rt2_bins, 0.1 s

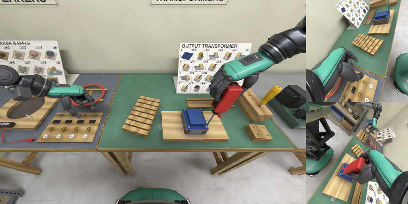R 382 -235 259, -2 -1 -100, 0 100 -1, 36, tips 15 22 124, 20 73 125, 4 73 125, -12 66 122, -28 67 109. L 402 264 165, -12 -12 -99, -71 70 1, 26, tips 15 -18 125, 15 -75 126, 6 -43 74, -10 -40 66, -22 -39 60. Base. Head 0 42. Camera 121 0 516, 68 0 -73, 0 -100 0

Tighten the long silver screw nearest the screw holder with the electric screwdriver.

0 128 128 126 128 128 128 199 128 128 128 128 128 128 128 128 128 128 128 128 128 128 128 128 128 128 128 128 128 186 128 128 128 128 128 128 128 128 128 128 128 128 128 128 128 128 128 128 128 128
